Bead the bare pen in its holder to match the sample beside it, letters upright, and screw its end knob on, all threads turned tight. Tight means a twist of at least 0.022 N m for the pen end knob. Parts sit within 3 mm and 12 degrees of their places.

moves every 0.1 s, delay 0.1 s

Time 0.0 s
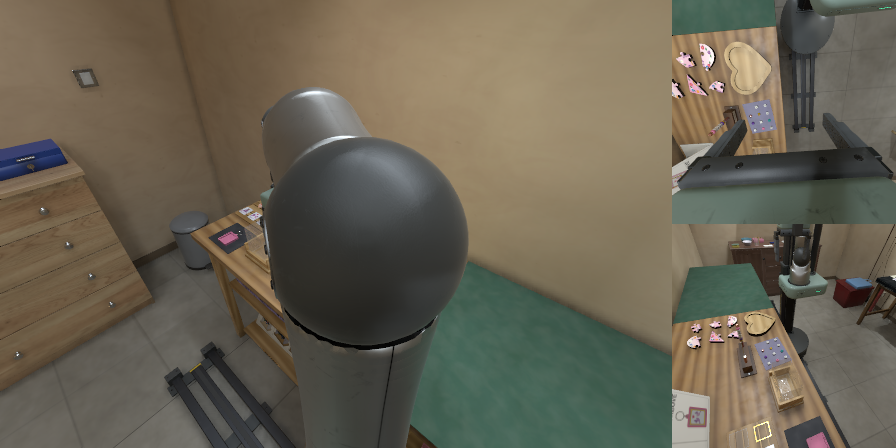C537 R479593365500600500435500424110e502520279

hold
B504500500
B515500500
B529500500
B542499500
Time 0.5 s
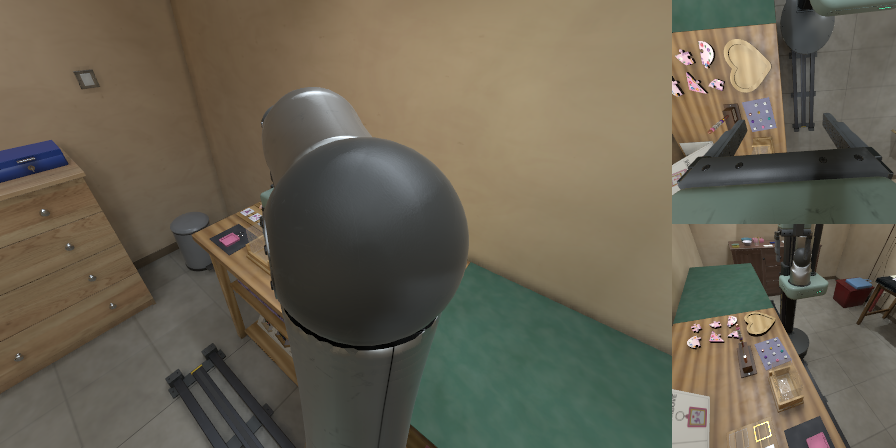C537 R479593365500600500435500424110e502520279

B551499500
B557499500
B559499500
B557500501
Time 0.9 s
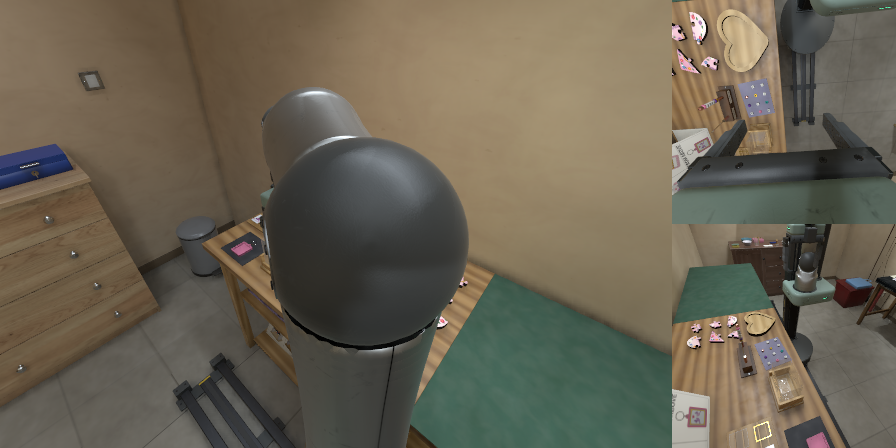C537 R479594365500600500435500424110e502520279

B550499501
B540499500
B528500500
B514500500
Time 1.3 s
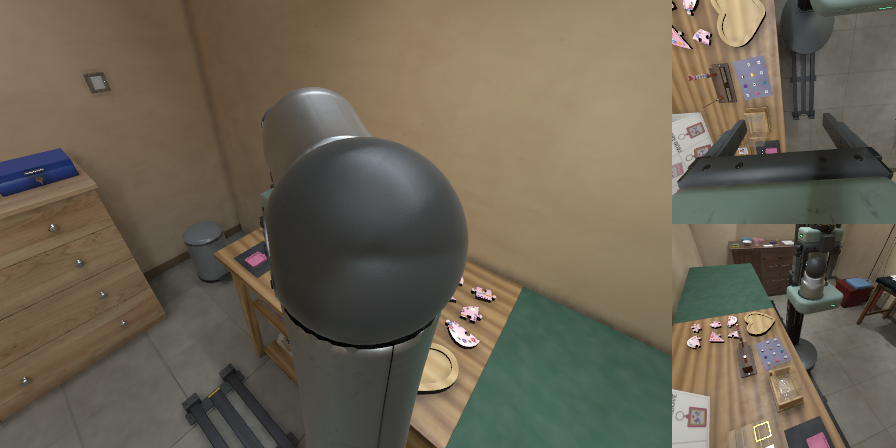C537 R479594365500600500435500424110e503520279

hold
hold
hold
hold
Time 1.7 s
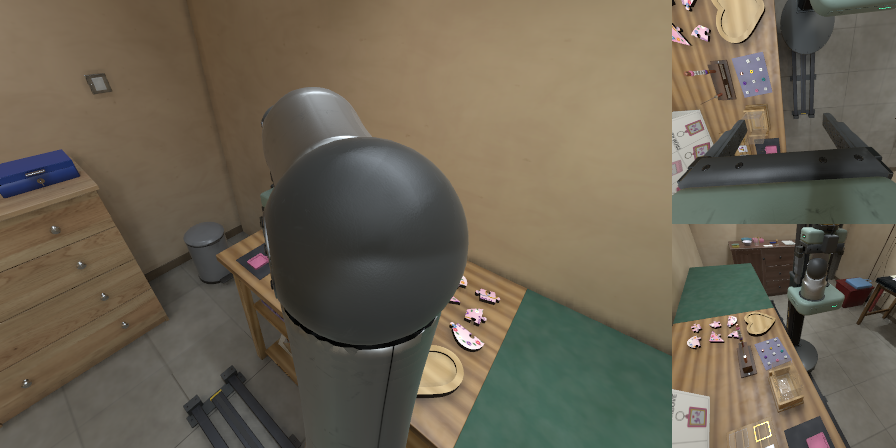C537 R479594365500600500435500424110e502520279

hold
R506509502500507500494
R512519505500514500486
R514524507500517500500
R515525507500518500493
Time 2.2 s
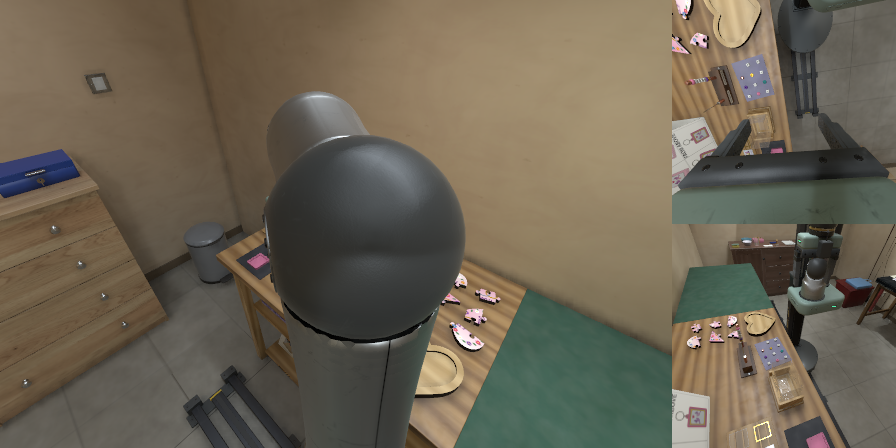C537 R483599367500600500425500434096e502520281

R516525507500518500500
R516525506500518500493
R515525506500519500500
R515525507500519500492
